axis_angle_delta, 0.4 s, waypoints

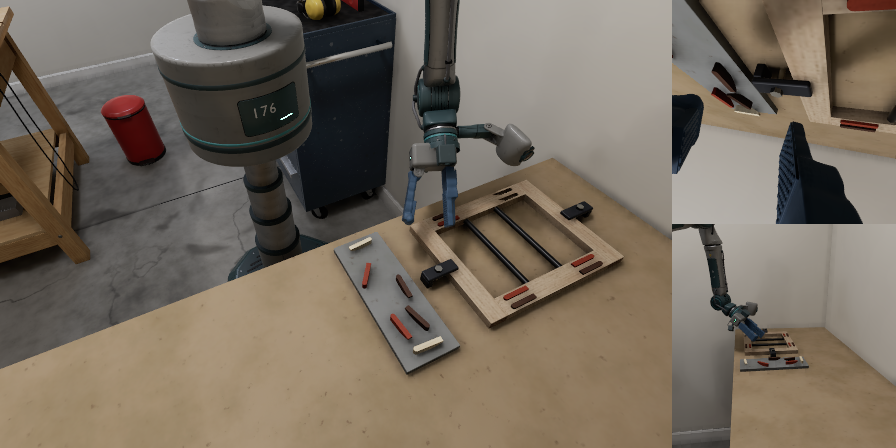R 600 122 99, 66 -48 -58, 59 81 1, 60. Base. Camera 892 -312 628, -57 37 -73, 58 81 -5

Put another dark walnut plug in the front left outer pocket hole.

position: 6.7 -8.1 -0.2; rotation: 0.03 -0.08 -1.00 33.5
base: 0.0 0.0 0.0
